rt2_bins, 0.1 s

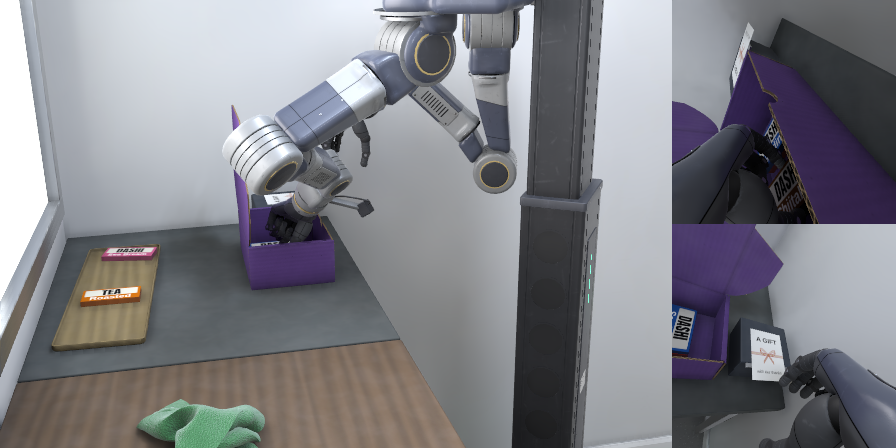R 377 -148 165, 0 -1 -100, 100 10 0, 60, tips 15 9 125, 21 84 126, 4 85 125, -12 85 122, -27 87 109. L 400 115 29, 36 28 -89, -60 80 0, 30, tips 14 -16 124, 15 -77 125, 6 -45 62, -10 -42 56, -22 -42 51. Base. Camera -400 1463 610, 43 -85 -31, -90 -44 -3

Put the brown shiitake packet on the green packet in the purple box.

0 128 128 128 128 128 128 94 128 128 128 128 128 128 128 128 128 128 128 128 128 128 128 128 127 129 128 128 128 214 127 133 129 127 123 129 128 128 128 128 128 128 128 128 128 128 128 128
